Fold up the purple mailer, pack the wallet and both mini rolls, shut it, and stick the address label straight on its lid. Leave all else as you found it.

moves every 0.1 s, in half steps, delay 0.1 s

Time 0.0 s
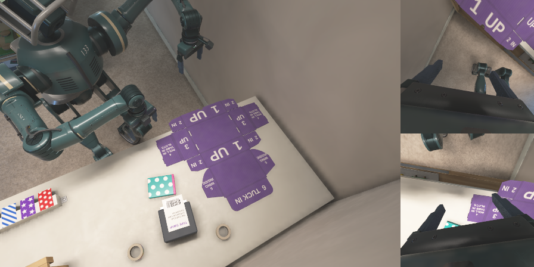C561 R449701362499600500565501576110e387655322 L495679436501600500436501423110e461624503

hold
R500496500 L500496500
R500488500e500488500 L500488500e500488500
R500474500e500474500 L500474500e500474500
R500464500e500462500 L500462500e500462500
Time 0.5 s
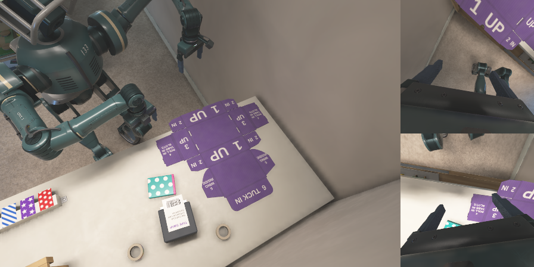C561 R449699362499600500565501576110e387654322 L496677436501600500436501423110e461623503

R500454500e500456500 L500454500e500456500
R500444500e501450502 L500444500e497452499
R500452500e500454500 L500452500e499456498
R500460500e500460500 L500460500e500460500
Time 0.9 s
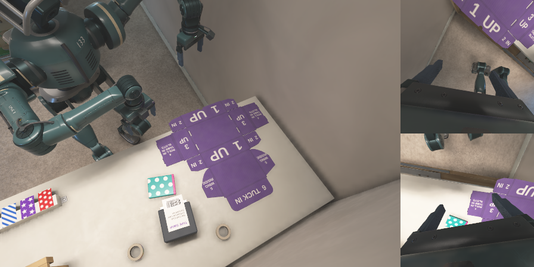C561 R449688362499600500564501576110e387644322 L496667436501600500436501423110e461614503

R500462500e500460500 L500462500e500460500
R500460500e500462500 L500462500e500460500
R500460500e500460500 L500460500e500460500
R500458500e500458500 L500458500e500460500
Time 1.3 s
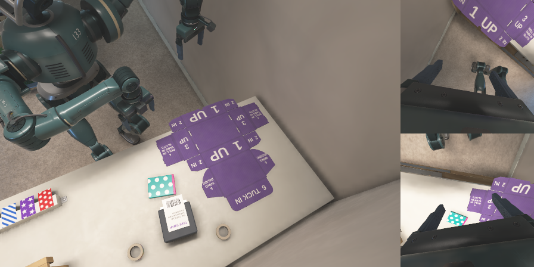C561 R449680362499600500564501576110e387636322 L495658436501600500436501423110e461606503

R500460500e500460500 L500460500e500460500
R500462500e500462500 L500462500e500460500
R500462500e500462500 L500462500e500460500
R500460500e500460500 L500460500e500460500
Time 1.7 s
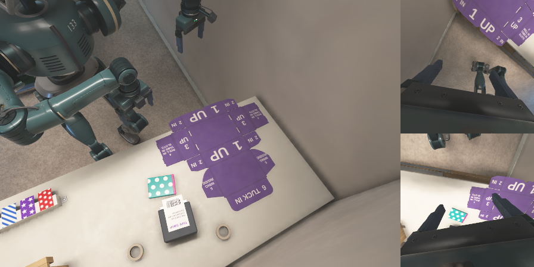C561 R449672362499600500565501576110e387627322 L496650436501600500436501423110e461597503

R500460500e500460500 L500460500e500460500
R500462500e500460500 L500462500e500462500
R500462500e500462500 L500464500e500462500
R500468500e500466500 L500468500e501464502
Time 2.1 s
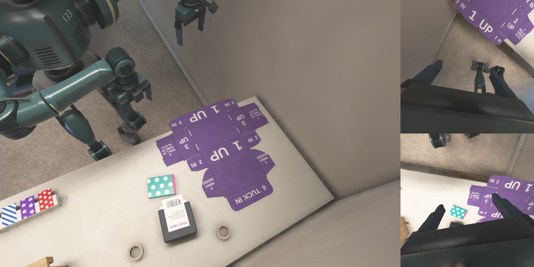C561 R449663362499600500564501576110e387619322 L496641436501600500436501423110e461588503

R500476500e499468498 L500474500e503466501
R500488500 L500486500e503480501
hold
R500500500
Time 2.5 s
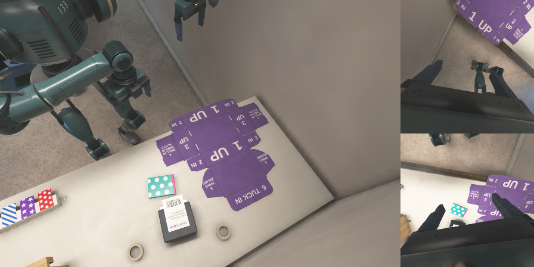C561 R449659362499600500565501576110e387612322 L495637436501600500436501423110e462582503

hold
hold
hold
R501500502
R503502507504502498500
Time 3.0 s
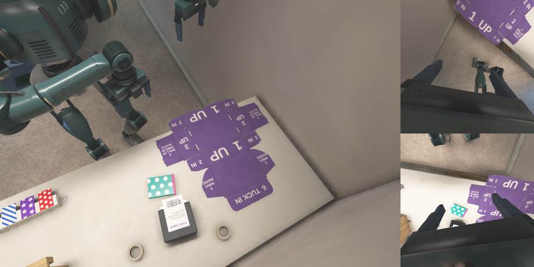C561 R449659362499600500564501576110e387612322 L495637436501600500436501423110e462582503

R504504516510506498500
R506506526516510498500
R509506537522516495500e502510499
R512506549528520495500e502510499
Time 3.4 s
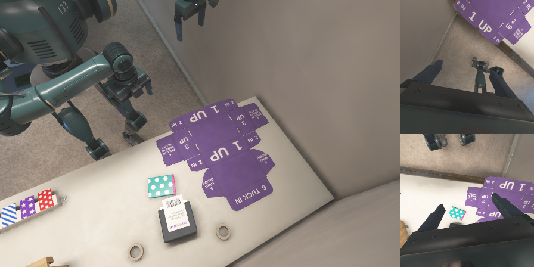C561 R449660365501600506567495574110e387614322 L495637436501600500436501423110e462582503

R513506557533524497500e496516495
R517502567540530498500e496524495
R521494571548534500500e498530496
R523486577554540504500e498528494
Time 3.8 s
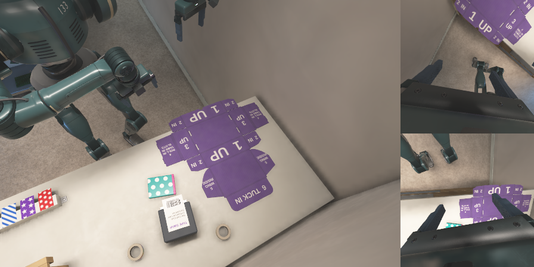C561 R453661377507596529579477557110e387618321 L495637436501600500436501423110e461582503

R524478579560544508500e496530495
R528466577564548512500e497536497
R535452572570552518500e491540495
R540442564575554525500e490542496
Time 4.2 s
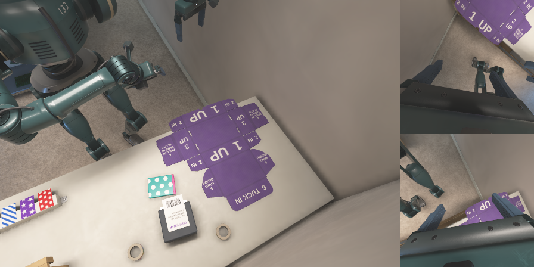C561 R458656394517577562593466516110e386624320 L496637436501600500436501423110e461582503

R545434551582556531500e490546498
R552428532587558537500e488548498
R558426508592558544500e486546497
R563426485596556549500e487546501
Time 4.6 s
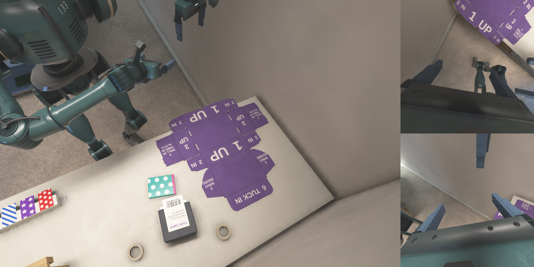C561 R468643405536538585593494463110e385633320 L496637436501600500436501423110e461582503

R566436461600554553500
R569450437604552556500
R569468415607552559500
R565490397609550559500
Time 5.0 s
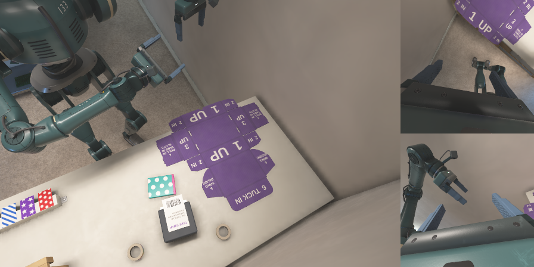C561 R482629398565496576562562451110e381643320 L496637436501600500436501423110e462582503

R557516383613550557500
R546546372612550555500e478552509
R533572367611550553500e478548509
R518594371610552550500e476546510
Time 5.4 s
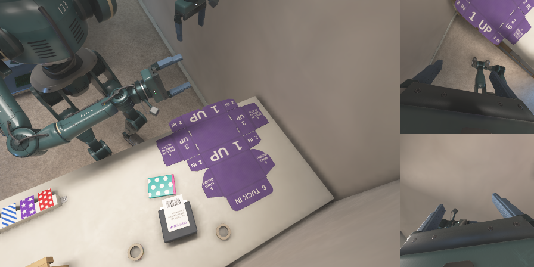C561 R494632374592483536516599507110e377653321 L496637436501600500436501423110e462582503

R500614381606554547500e477544512
R482632390604556546500e477540512
R465640406596558542500e477536512
R448644418591560540500e476534510
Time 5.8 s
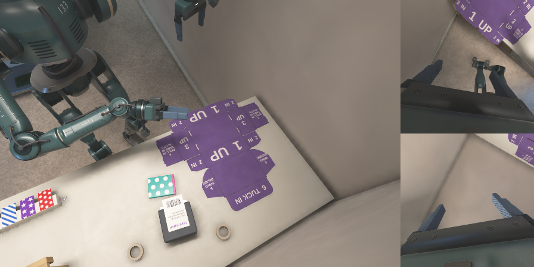C561 R494655348599507492501568574110e372662324 L496637436501600500436501423110e461582503

R433630424580560536500e476526504
R422612422573562535500e474514496
R412592420566562533500e473504487
R406572426559560532500e473498483
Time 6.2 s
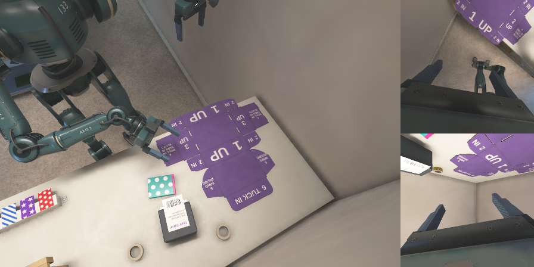C561 R481683331582546466529517594110e366668324 L496637436501600500436501423110e461582503

R407558437554558530500e474494480
R412546455546552526500e477492481
R417536467536546524500e480492484
R425526475531540522500e481494486
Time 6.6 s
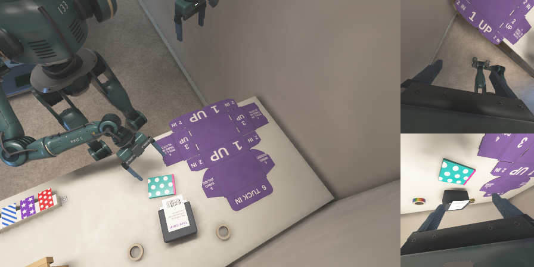C561 R461696318553576462565492575110e361667320 L495637436501600500436501423110e462582503

R434520482527534519500e485496489
R445514488522526517500e487496490
R454510493517522515500e491496493
R468506496511516511500e494496496
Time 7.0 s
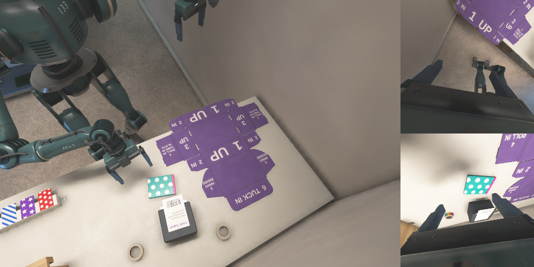C561 R447701314533589468583489554110e357666318 L495637436501600500436501423110e462582503

R480504498507510506500
R488502498
hold
hold
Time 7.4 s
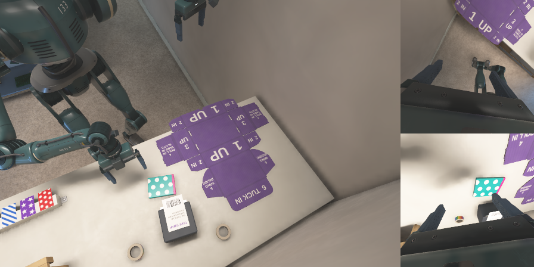C561 R441702313526592471588490546110e355666317 L496637436501600500436501423110e462582503

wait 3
L503500501
L506500504497500499500
L513500510495498498500
L520498516494498496500
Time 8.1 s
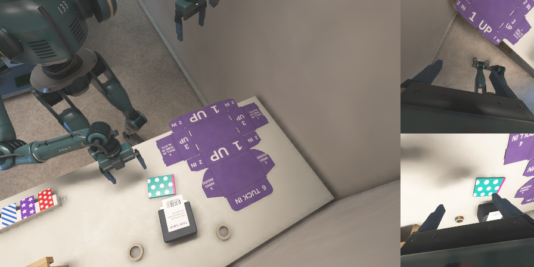C561 R442702313526592471588490546110e355666317 L496637436501600500436500423110e462582503

L526498520491498495500
L532500524489498494500
L538504530487498495500
L541506535486498493500
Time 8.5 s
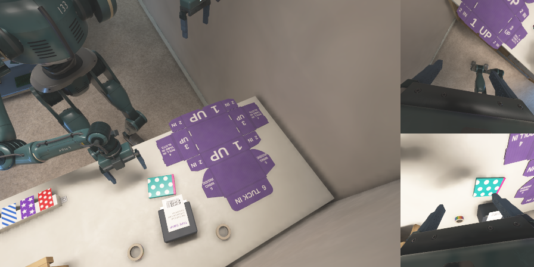C561 R442702313526592471588490546110e355666317 L501637440504600493437498422110e461587508

L543510536486498493500
L546516537484498492500
L547524539484498492500
L548532536484498492500
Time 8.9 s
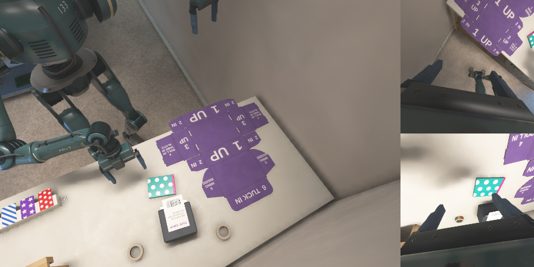C561 R442702313526592471588490546110e355666317 L510639448510598482438492422110e460599516

L548540532482498492500
L545548525482500492500
Re500500500 L543556515484502492500e500598504
L539564501484506492500e503600492
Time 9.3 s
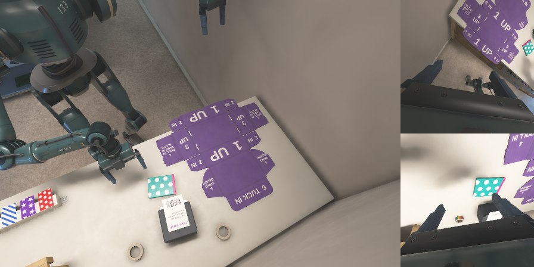C561 R442702313526592471588490546110e355666317 L520647455515594469438485423110e460617521

L536570483484508492500e508606477
L533574469484510494500e509606464
L529574449484512494500e511602450
L523572430486514493500e512596436
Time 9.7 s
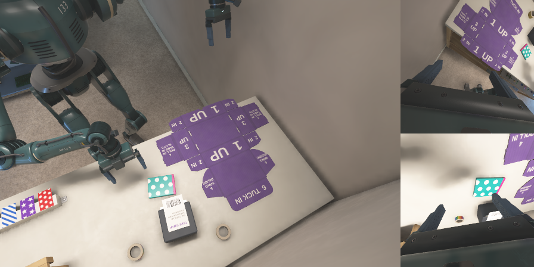C561 R442702314526592471588490546110e355666317 L528662452518589457433479429110e461639517

L517570411488516492500e515590422
L510570398491516495500e513582412
L504574390494512500500e511574402
L496578387497506503500e505564398
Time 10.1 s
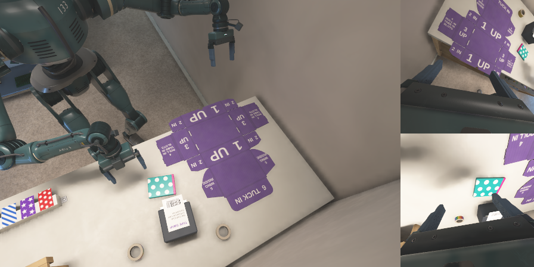C561 R442702314526592471588490546110e355666317 L532677434516584448424476439110e464658501

L488580384502500506500e500556396
L478578379506500508500e497546393
R500502500501500502500 L466570373508502508500e493538390
L459556372509504505500e488526392
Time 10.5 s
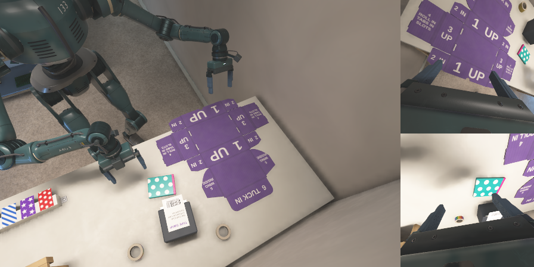C561 R442702314526592471588490546110e355666317 L529694409510585448424473441110e465671478

L450544371508506503500e484518394
L448532375509508501500e482510399
L444520382510510498500e480504404
L445510389509510496500e478498412
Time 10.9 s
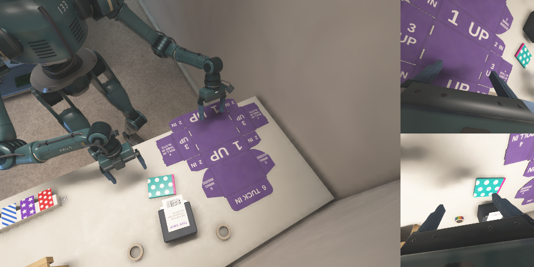C561 R442702314525592471588491546110e356665317 L519704382505588453422475443110e462675455

L444502398508510494500e477494419
L446496408506510493500e476490428
L447492416506510493500e475488435
R500500500 L452490427506508493500e478488442
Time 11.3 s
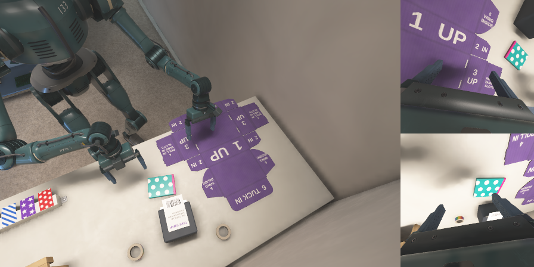C561 R442702313525592471588491546110e356665317 L508705360505591459417481448110e457673438

L457488438506506493500e480488452
L464488450503506492500e482490462
L470488460502506495500e485490469
L480492472503504497500
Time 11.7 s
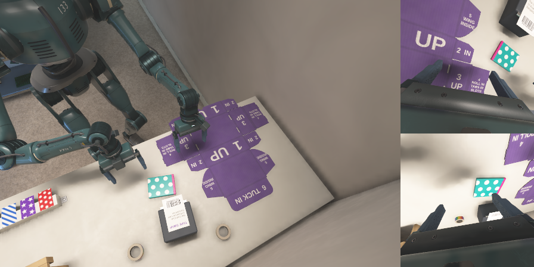C561 R442702313525592471588491546110e356665317 L499703346508592462413488452110e452671427

L488494481501502497500
L494498492
hold
hold
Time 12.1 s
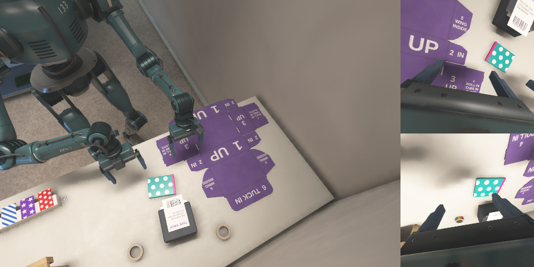C561 R442702313525592471588491546110e356666317 L495702342509592463412490454110e451669423

hold
L500500500 B501502500
B504506500
L500500500 B507511499
B509516499
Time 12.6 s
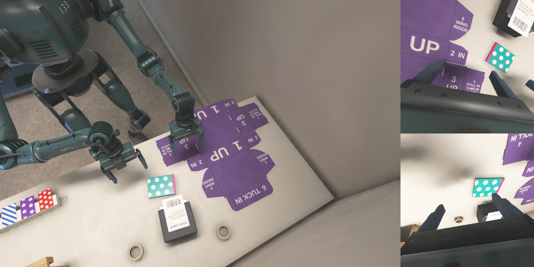C561 R443702314525592471588490546110e357666318 L497702342509592463412490454110e452669424

B511520499
B514524499
B516527498
B518530498
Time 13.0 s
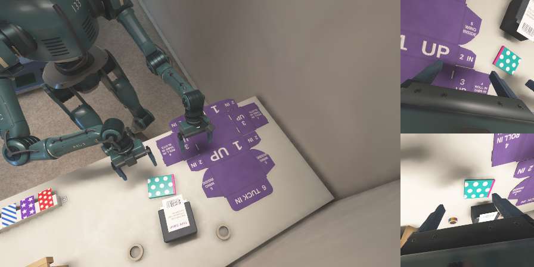C561 R453702317525592471588490546110e365666321 L506702345509592463412490454110e461669427

B519533498
B520535498
B521536498
B522537498
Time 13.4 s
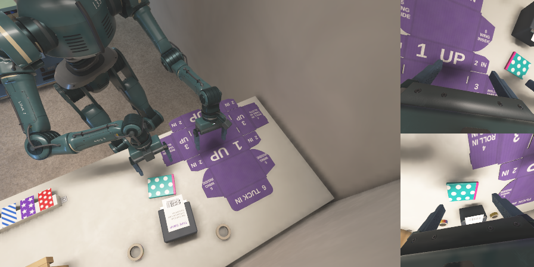C561 R467702322525592471589491545110e380666326 L521702350509592462411490455110e476669432

B523538498
B523538498
B522538498
B521537498
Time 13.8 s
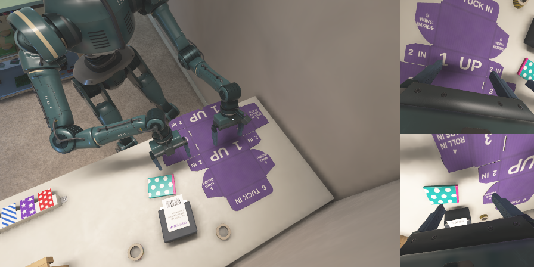C561 R485702328524592471589491545110e397666332 L539702355509592462411490455110e494669437

B521535498
B520533498
B518530498
B516528498
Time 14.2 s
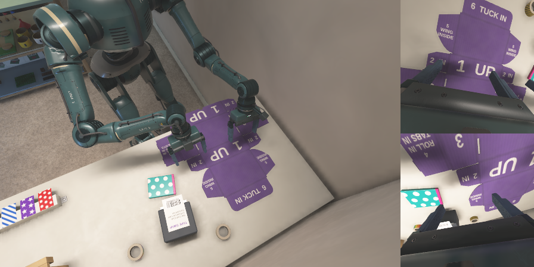C561 R500702333524592471589491544110e413666338 L555702360508592462411490456110e510669442

B514524499
B512520499
B509516499
B507512499
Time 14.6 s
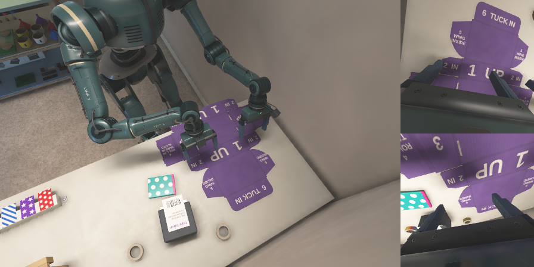C561 R511702336524592470589491544110e424666342 L565702363508592462411490456110e522669446

B504507500
hold
hold
hold
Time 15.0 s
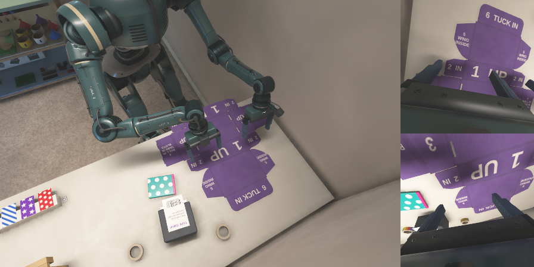C561 R513702337524592470589491544110e428666343 L568702364508592462411490456110e526669447

hold
R500502500500500500488 L503502501500500500488
R492512497 L510512507
R484524494500500500479 L519524513500500500477
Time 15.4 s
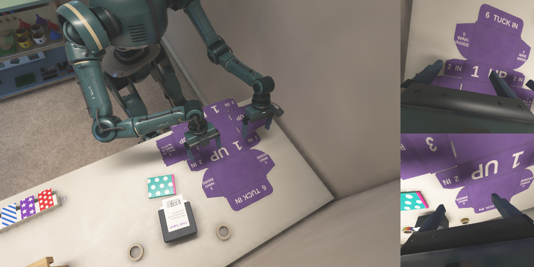C561 R513702337524592470589490544103e427666343 L568702364508592462411490456106e525669447

R479532492 L523534518
R479536492500498500488 L523538518500498500485
R481552493 L520552515
R484568494 L519568513
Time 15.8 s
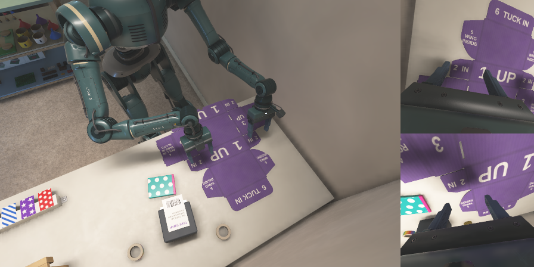C561 R509709335524592471589491544078e422668343 L573709367509592462411490455078e526670449

R490568498 L512568508
R496556500 L503554503
R500532500 L497530499
hold
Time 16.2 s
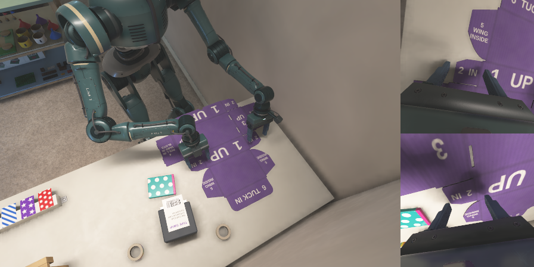C561 R507722335524593471589491545078e419672346 L574722369508592463411490455078e526672450

L500500500
hold
R498502501498500501500 L501502502
R487512501492500512500 L496508506
R479524503488502523500 L493518508500502500500
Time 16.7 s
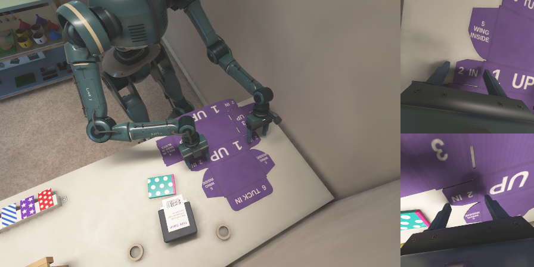C561 R506723335523592470589492545078e419672346 L574723369509592463411490455078e525672450

R486532502491502519500 L494528507
R494536501 L499534503
R496534500 L500526500
hold
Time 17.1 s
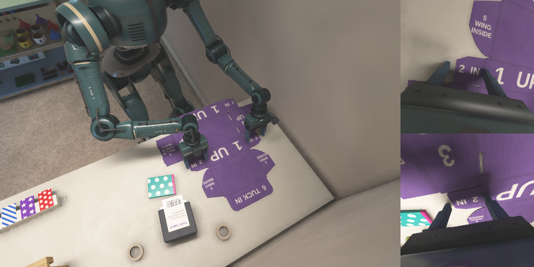C561 R504726335516592464590502544077e422673348 L573726370510592462410491456077e525673451

hold
R496530500 L489514494
R496526500 L477504488
L469502485
